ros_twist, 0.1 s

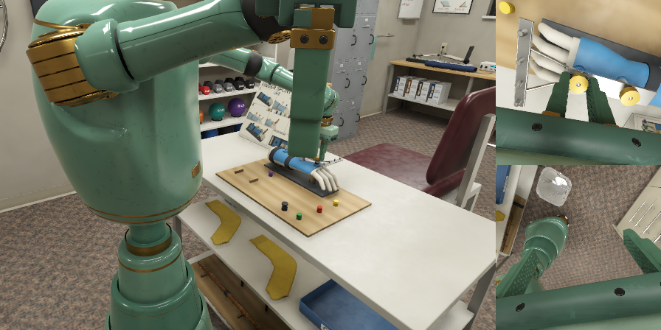R 397 -436 535, 0 0 -100, 0 -100 0, 110. L 454 438 133, 1 1 -100, -79 61 0, 23. Base. Camera 397 -725 620, -15 89 -42, 98 18 3

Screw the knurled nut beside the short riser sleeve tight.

right_twist: {linear: {x: 0.000, y: 0.000, z: 0.000}, angular: {x: 0.00, y: 0.00, z: 0.00}}
right_gripper: {position: 0.110}
left_twist: {linear: {x: 0.000, y: 0.000, z: 0.000}, angular: {x: 0.00, y: 0.00, z: 0.00}}
left_gripper: {position: 0.013}
cmd_vel: {linear: {x: 0.000, y: 0.000}, angular: {z: 0.00}}
